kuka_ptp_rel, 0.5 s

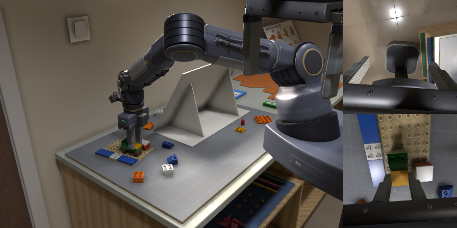R joints 7 69 -76 86 -112 -57 156, 389 -553 59, 2 -3 -100, -90 -44 0, 31. L joints -31 28 -1 68 -17 94 30, 468 72 454, 0 0 -100, 0 -100 0, 110. Torso joints 574. Base. Camera 812 327 577, -50 -77 -39, -83 56 -3

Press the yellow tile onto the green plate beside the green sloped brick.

R: PTP_REL {A1 0.69, A2 1.01, A3 0.95, A4 -0.33, A5 0.87, A6 0.89, A7 -0.25}
R: GRIP(0.0)
L: PTP_REL {A1 -0.01, A2 0.15, A3 0.00, A4 -0.20, A5 0.00, A6 0.08, A7 0.00}
